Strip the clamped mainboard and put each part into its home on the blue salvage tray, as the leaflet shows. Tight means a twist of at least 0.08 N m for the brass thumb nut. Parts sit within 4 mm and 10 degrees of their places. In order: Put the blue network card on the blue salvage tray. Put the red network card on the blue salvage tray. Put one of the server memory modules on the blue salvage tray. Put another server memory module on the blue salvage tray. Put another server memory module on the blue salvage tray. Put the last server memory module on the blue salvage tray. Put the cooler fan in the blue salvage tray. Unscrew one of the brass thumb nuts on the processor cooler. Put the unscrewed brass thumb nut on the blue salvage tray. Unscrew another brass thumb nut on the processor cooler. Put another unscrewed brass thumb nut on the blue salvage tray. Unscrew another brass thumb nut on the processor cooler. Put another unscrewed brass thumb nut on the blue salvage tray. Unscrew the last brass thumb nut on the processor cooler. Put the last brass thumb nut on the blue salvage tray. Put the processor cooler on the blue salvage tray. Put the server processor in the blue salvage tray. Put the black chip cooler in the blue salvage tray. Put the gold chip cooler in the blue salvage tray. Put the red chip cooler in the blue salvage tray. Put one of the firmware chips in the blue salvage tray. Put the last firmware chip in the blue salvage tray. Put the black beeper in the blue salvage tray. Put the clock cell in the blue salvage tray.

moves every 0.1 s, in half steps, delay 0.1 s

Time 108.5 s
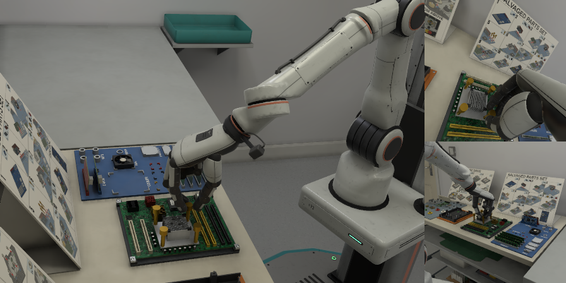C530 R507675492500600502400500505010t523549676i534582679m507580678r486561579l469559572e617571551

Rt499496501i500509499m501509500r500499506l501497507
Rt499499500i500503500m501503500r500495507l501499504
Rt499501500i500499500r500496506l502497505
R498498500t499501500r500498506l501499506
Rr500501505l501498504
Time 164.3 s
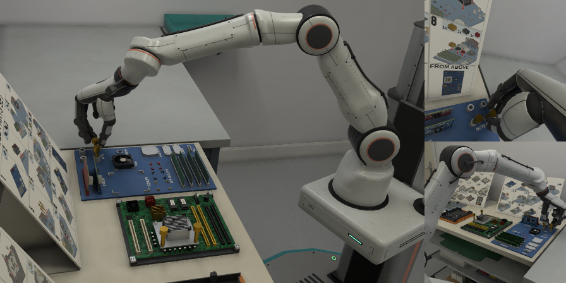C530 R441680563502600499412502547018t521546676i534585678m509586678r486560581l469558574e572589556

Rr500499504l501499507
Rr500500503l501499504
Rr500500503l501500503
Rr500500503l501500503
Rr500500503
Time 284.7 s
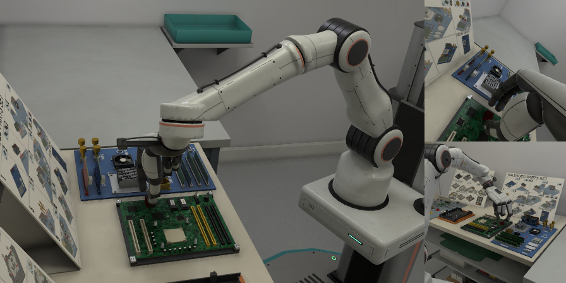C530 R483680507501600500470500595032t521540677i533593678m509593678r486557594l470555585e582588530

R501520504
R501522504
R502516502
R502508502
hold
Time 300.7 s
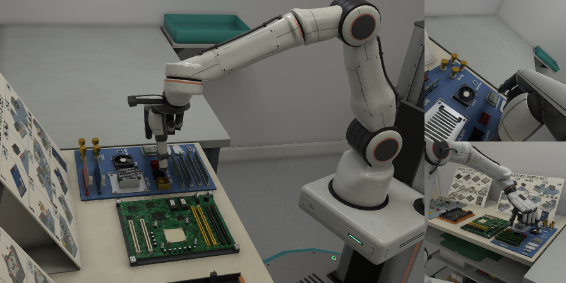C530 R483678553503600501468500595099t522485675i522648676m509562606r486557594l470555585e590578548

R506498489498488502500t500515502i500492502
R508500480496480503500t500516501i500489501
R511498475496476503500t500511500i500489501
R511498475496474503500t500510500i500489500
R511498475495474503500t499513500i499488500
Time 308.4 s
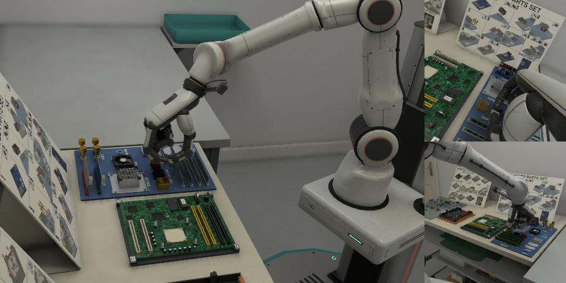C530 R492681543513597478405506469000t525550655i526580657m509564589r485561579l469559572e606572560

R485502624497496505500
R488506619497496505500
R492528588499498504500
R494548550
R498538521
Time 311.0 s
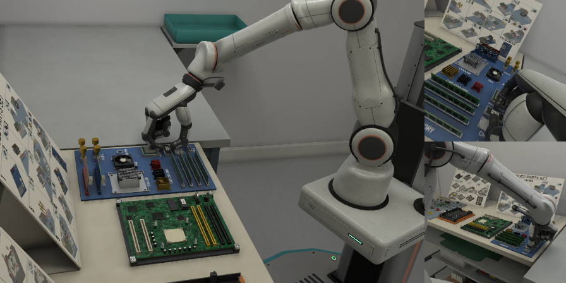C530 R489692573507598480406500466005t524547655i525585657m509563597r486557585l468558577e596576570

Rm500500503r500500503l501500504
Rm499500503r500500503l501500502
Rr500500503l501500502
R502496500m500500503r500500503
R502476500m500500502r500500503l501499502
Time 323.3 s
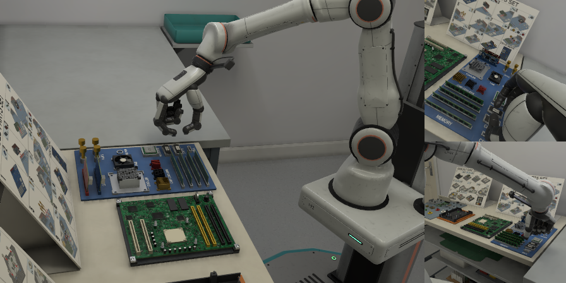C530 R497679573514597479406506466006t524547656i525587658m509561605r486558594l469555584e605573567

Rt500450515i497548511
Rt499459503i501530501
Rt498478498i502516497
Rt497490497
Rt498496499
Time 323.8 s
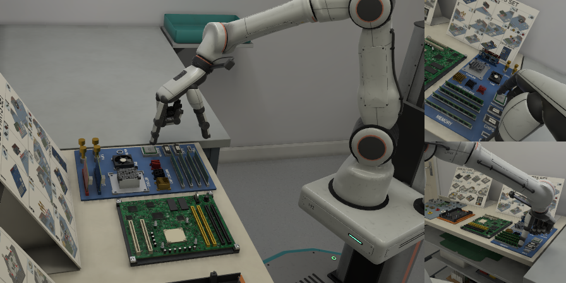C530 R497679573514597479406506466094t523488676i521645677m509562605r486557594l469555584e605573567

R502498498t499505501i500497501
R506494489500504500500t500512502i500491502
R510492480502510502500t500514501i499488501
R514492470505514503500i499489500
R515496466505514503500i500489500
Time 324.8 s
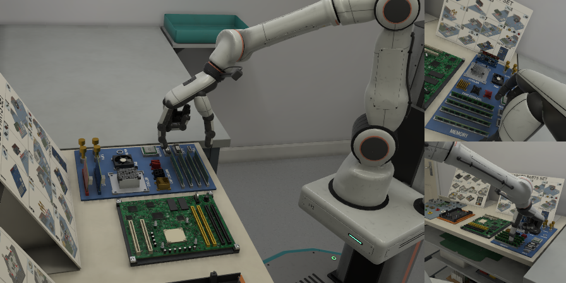C530 R501678562508598481401505484067t521503677i521620678m509562605r486558594l469555584e619570561

R515498466504514501500t500510500i500488500
R513498467504514501500t500510500i500488500
R513500465504514501500t500510500i500488500
R513500467504514501500t500510500i500488500
R513498467504516499500t500511500i500488500
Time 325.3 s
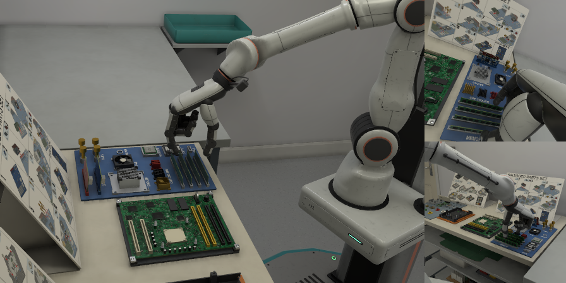C530 R505678553504599485400504498040t521520677i521601678m509562605r486558594l469555584e628570558

R513498467504516499500t500511500i501487500
R513498465504514501500t500512500i500494500
R513500465504514501500t500512500i500495500
R513500467504516499500t500512500i500498500
R511498467504516499500t500504500l501500500
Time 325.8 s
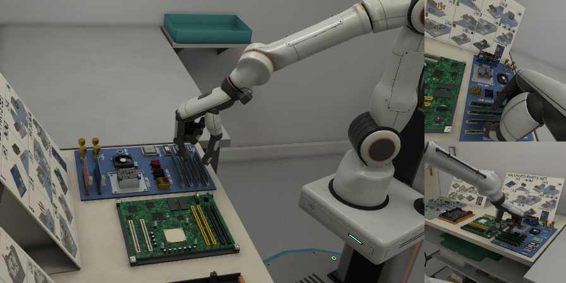C530 R508678544502599489401503513016t521537677i522587678m509562605r486557594l469555584e634570559

R511498467504514499500i500498499m500500499r500500499
R513500467504514499500t500502500i500499500m500500501r500499500
R513500467504516499500t500502500i500499500
R511500467504516499500t500502499m500500499r500500499l500500499
R511500467504514499500t500503500i500501500m499500500r500501500l500500501
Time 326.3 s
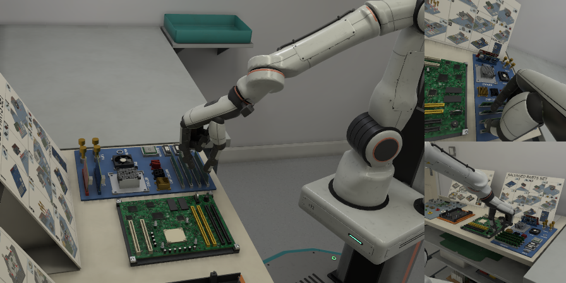C530 R511677536500600493404502527008t521544677i522585678m509562605r486557594l470555584e635570561

R511500467504514499500t500504500i500501500l500500501
R511500467504514499500r500500501
R511500465504514499500
R513500467504516499500
R513500467504516497500
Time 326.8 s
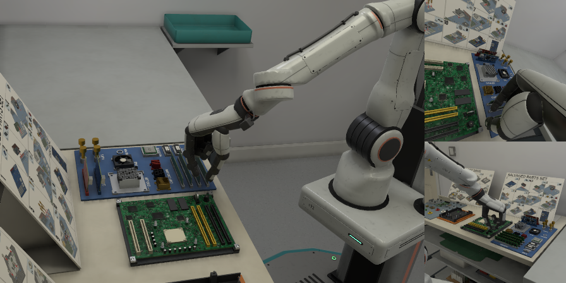C530 R514677527499600497409500541004t522548677i522585678m508562605r486557594l469555585e631570561

R511500467504514497500
R510504469504512497500
R509508474502510498500
R506514482502508498500
R505516493
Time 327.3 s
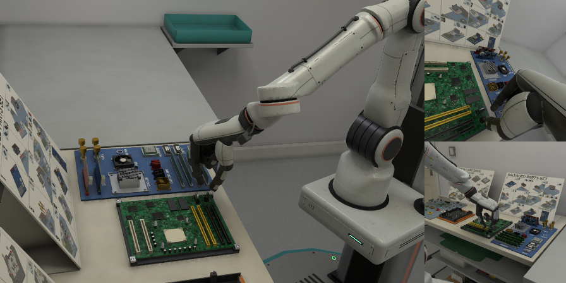C530 R517678519500600501415500553004t522548677i522585678m508562605r486557594l469555585e625570557

R502512498
hold
hold
hold
hold
hold
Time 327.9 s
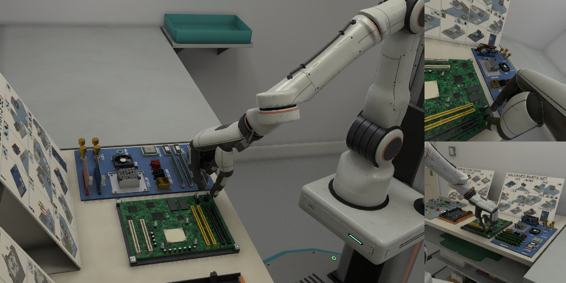C530 R517680517501600501416500554004t522548677i522585678m508562605r486557594l469555585e623570556

hold
R500498502
hold
R500500502
hold
R500502502
R502512502
R502524502
R500526500
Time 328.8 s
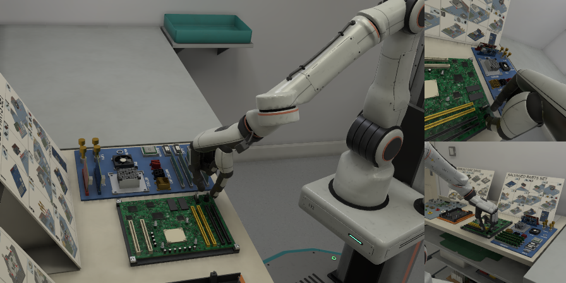C530 R517682518501600501416500554004t522548677i522585678m508562605r486557594l469555585e623570556

R500520500
R500510502
hold
hold
Rt499505500i500496500
hold
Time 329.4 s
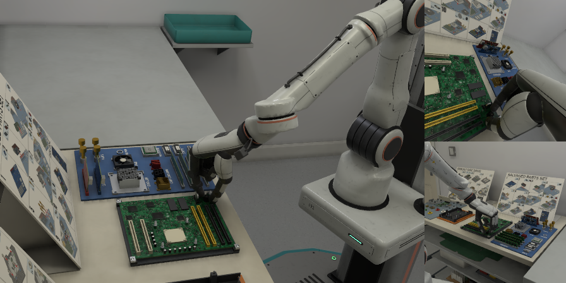C530 R517686518501600501416500554004t522548677i522584678m508562605r486557594l469555585e621570555

Rt500505500i501495500
R502504500t500500499i500495500
Rt501506498i501495498r500500499l501500499
Rt501516495i502486495m501500496r500500496l501501497
Rt503525492i504478491l501501496
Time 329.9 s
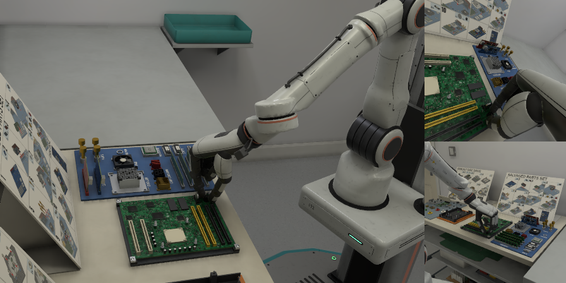C530 R517686518500600501416500554000t521551677i523580678m508562605r486557594l470555584e621570555

Rt503526491i504477491m500500495r500500496l501501496
Ri504476490m500500495r500500496l501501496
Rr500500496
Rm500500496r500501496l500501497
Rm500500496r500501496l500501497
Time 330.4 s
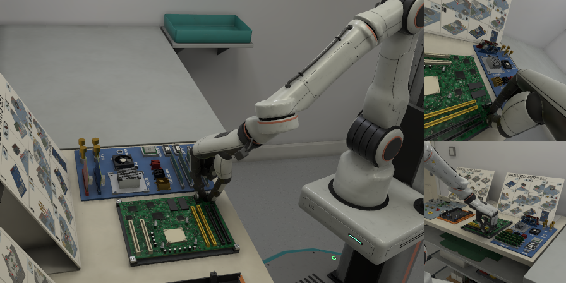C530 R517686518500600501416500554000t521553676i523580678m509562598r486557587l470557578e621570555

hold
Rm500500496r499501496l500501497
Rm500500496r499501496l500501497
hold
Rm500501497r500502498l500501498
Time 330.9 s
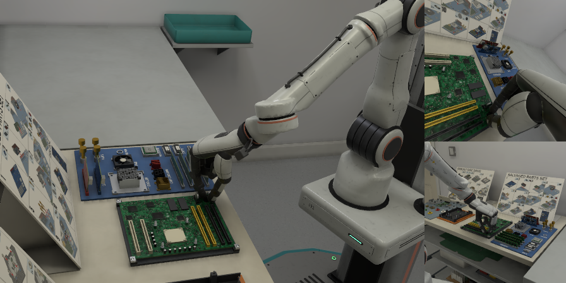C530 R517686518501600501416500554000t521553676i523580678m509562592r486559581l469559574e621570555

hold
R500500502
R500494502
R500482500
R500470500
R500474502
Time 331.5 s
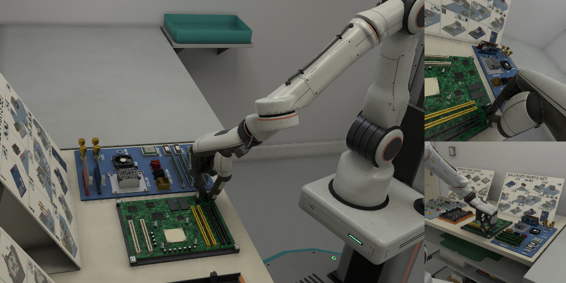C530 R517683518501600501416500554000t520553676i523579678m509564590r486560580l469560572e622570555

R500488502
hold
hold
hold
R477484519t505521493i504481493m500501499r499501499
R453472539t505518494i503484494
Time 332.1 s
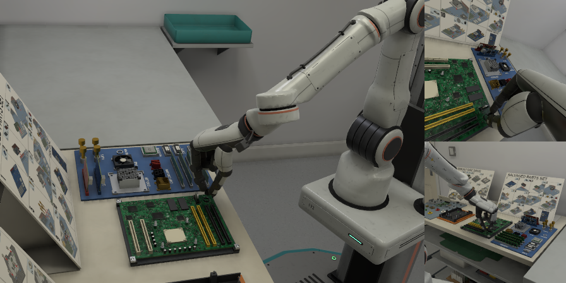C530 R517681518501600501416500554000t520553676i523579678m509564590r486560580l469560572e623570556

R427478560t504516495i502486495
R411494574t503514496i501488496
R406500579t503513496i501489496
R404500579500502502500
R404498577t503512496i501490496
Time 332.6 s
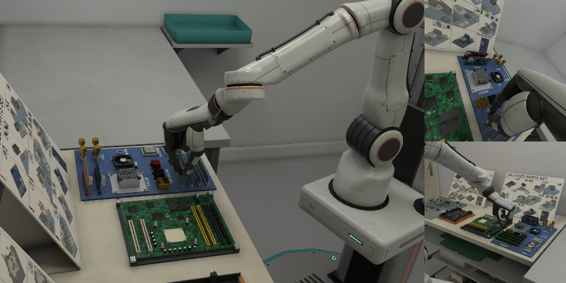C530 R498677534502600501416502554000t521552677i523580678m509565589r485561579l469560572e615571554

R402498580i501490497
R402498580t503511497i501491497
R404500579
R406502579
R410508576
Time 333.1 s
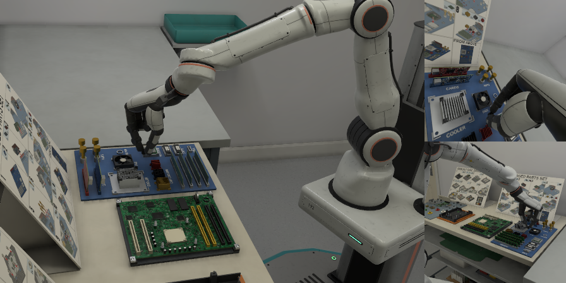C530 R472677555503600500416502554000t522552677i523580678m509565589r485561579l469560572e597575554

R434530555
R461548531
R486536513
hold
hold
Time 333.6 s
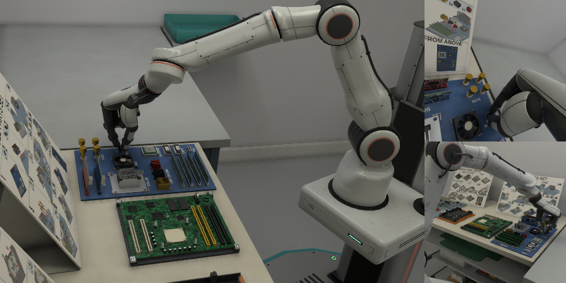C530 R457685567503600500416502554000t522552677i523580678m509565589r485561579l469560572e582582557

hold
hold
hold
hold
R502498498
hold
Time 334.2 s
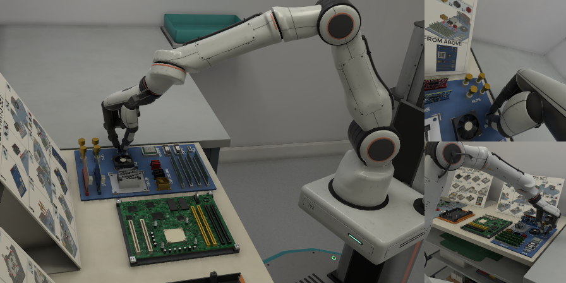C530 R457685567501600501416501554000t522552677i523580678m509565589r485561579l469560572e583582556

hold
hold
R502504502
R504508501
R504510501
R502506500
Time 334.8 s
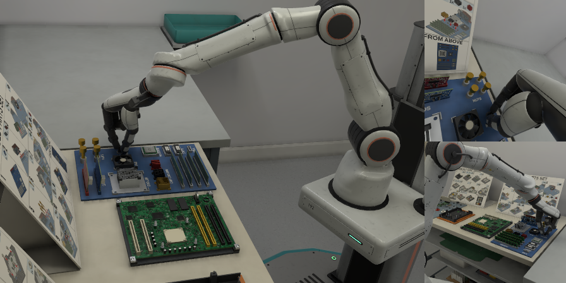C530 R457687567502600501416501554000t522552677i523580678m509565589r485561579l469560572e582582556

hold
hold
hold
Rt501505499i501495499
Rt499500500i500499500
Rt500499500i500501500
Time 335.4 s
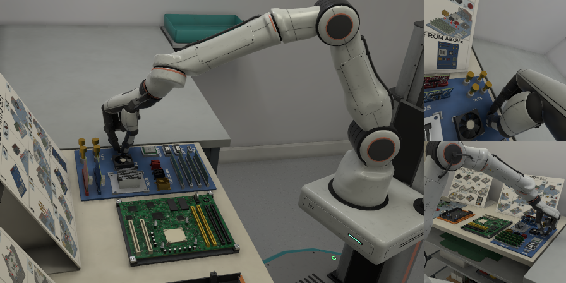C530 R457688567501600501416501554000t522552677i523580678m509565589r485561579l469560572e582582556

Rt500499500i499502500
Rt501498500
Rt501498500i500503500
Rt501497499i500503499
Rt500498500m500499502r500499501l500499501
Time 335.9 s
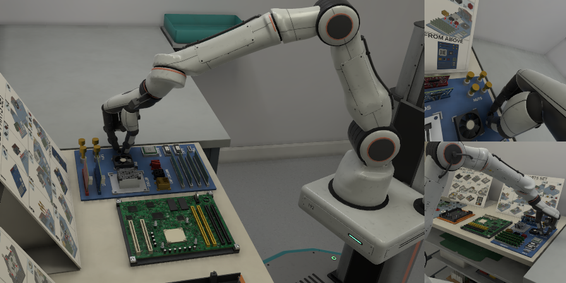C530 R457687567501600501416501554003t522549677i522583678m509565589r485561579l469560572e582582556

Ri499502500m500497505r500498506l501498505
Rm500496508r500498505l500498504
Rm499500507r500498509l501498508
Rm500500506r500500506l500500505
Rr500500505l500501504
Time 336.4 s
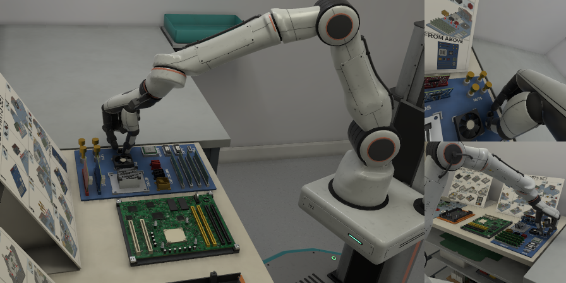C530 R457687567501600501416501554005t522547677i522586678m509561597r486558585l469557577e582582556

Rm500500503r500500503l501500502
Rm499500503r500499504l501500502
R502488500m499500503r500500503
R502466500m500500503r500499502l501499501
R502460500m500500503
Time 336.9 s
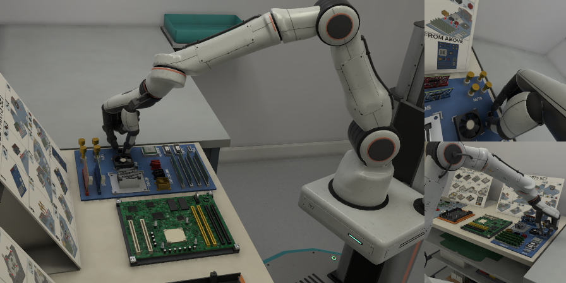C530 R457687567502600501416501554005t522547677i522586678m509561602r486558593l469557583e582582556

Ri501500500m499501503l501499501
Rl500499501
hold
hold
R516476488500494502500t500504499i500496500
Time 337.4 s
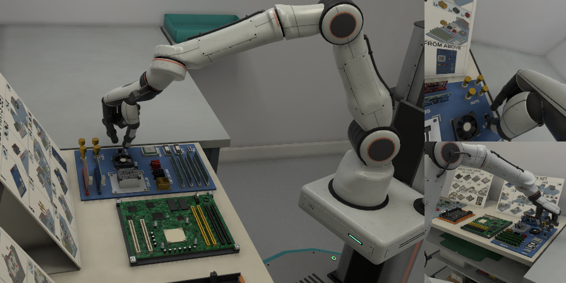C530 R457682567501600501416501554006t522547677i523586678m508562605r486557594l469555584e584581556

R533458473500488502500t500503499i500499500m500500499r500501499l501500500
R557462449501478504500t500503500i500499500m500499500r500501500
R577488431501468504500t499501500i499499500m501500500
R588498422501464504500m501500499r500500499l500500499
R588498424501464504500i499500500m501500500r500499500l500500501
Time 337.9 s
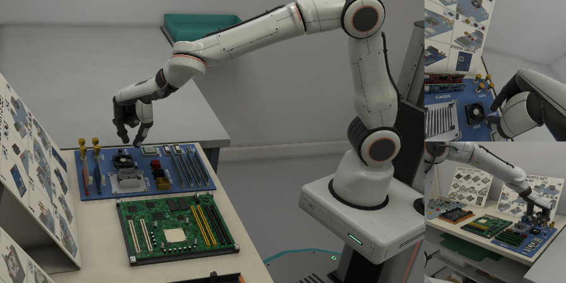C530 R468676557498600502408498540001t522550677i523584678m508562606r486557594l470555584e597575556

R590500422501462504500t500502500i500499500m500500499r500500499l500500499
R589500420499462504500t501500500m500500501r500500501l500500501
R589500420498462502500t500501500m500500499r500500499l501500500
R588500422498464502500i500499500m500500501r500500501
R586502423496464503500
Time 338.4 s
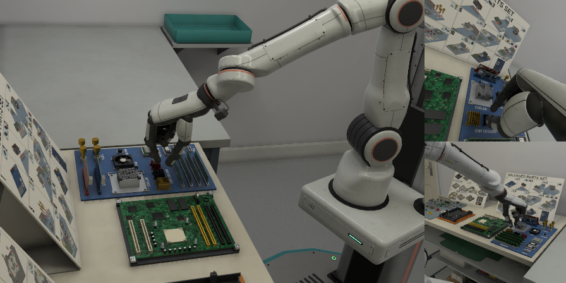C530 R491676536492600503401492506000t522551677i523582678m509562605r486557593l470555584e620570557

R584504425496464503500
R572512436496470501500
R555518450496476499500
R531516471
R510506490498496498500
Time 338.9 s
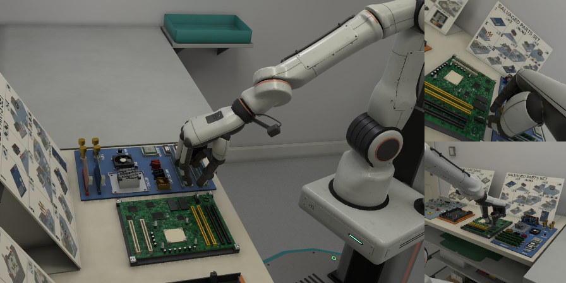C530 R510678518489599499403489478000t521552677i523582678m509562606r486557594l470555584e635570561

hold
hold
hold
hold
R500500500
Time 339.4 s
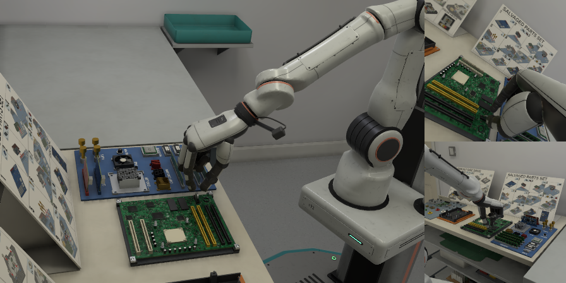C530 R512679516489599498404489476000t521552677i523582678m509562606r486557594l470555584e635570562

R500502500
hold
R500500500
hold
hold
R500512500
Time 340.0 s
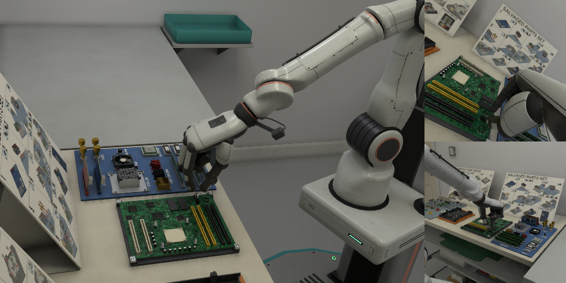C530 R511679516489599498403489476000t521552677i523582678m509562606r486557594l470555584e635570561

R500526500
R500528500
R500516500
R502508500
hold
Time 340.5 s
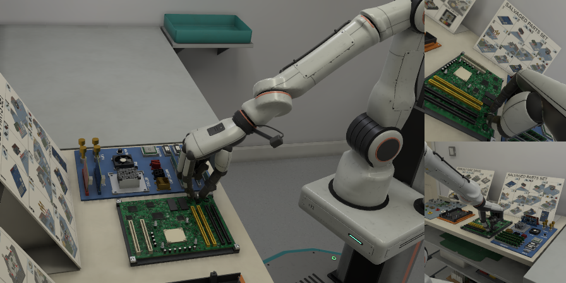C530 R511685516489599498403489476000t521552677i523582678m509562606r486557594l470555584e632570560

hold
Rt500499500
hold
hold
R498498502
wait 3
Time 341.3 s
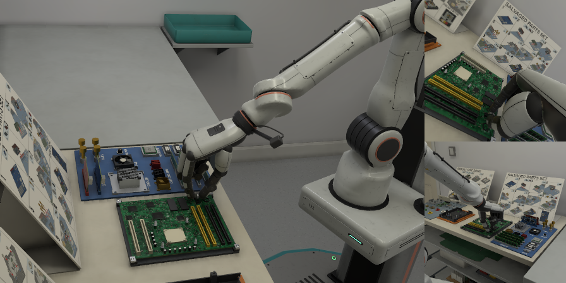C530 R511685516489599498403489476000t521551676i523582678m509562606r486557594l470555584e631570560

Rt500504500i500495500
hold
Rt500505500i501494500
Rt500504500i501495500
Rt500505498i501494498m500500499r500500499
R500500502t502518493i503481492m500500496r500501496l500501497
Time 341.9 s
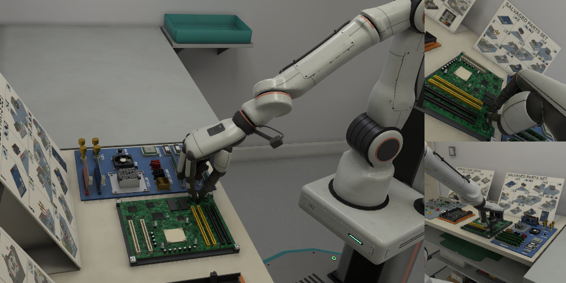C530 R511685516489599498403489476000t521555677i523577679m509562606r486557594l470555584e632570560

Rt504529487i506470485m500499495r500500496
Rt504532486i507468484m500500495r500500496l501501496
Ri507467484m500500495r500500496l501501496
Ri506468484m500500496r500500496
Rm500500496r500501496l500501497
